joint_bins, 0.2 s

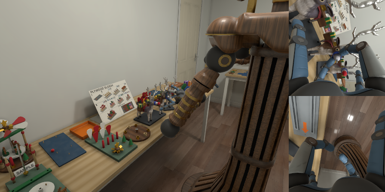R joints 106 77 -104 139 71 -90 -116, 364 -469 180, 0 1 -100, -87 49 1, 28, tips 0 -24 163, 144 0 160, -1 24 163, -146 0 158. L joints 34 31 -118 120 -53 -98 -72, 545 -75 193, 98 3 -20, 15 50 85, 26, tips 0 22 162, 131 0 170, 0 -23 162, -127 0 172. Torso joints 387. Base. Camera -140 1082 711, 58 -73 -35, -79 -62 -2

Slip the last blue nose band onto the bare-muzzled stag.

128 128 128 128 128 128 128 37 128 128 128 128 128 128 128 128 128 128 128 128 128 128 128 128 128 128 128 31 128 130 128 126 128 130 128 126 130 128 128 128 128 128 128 128
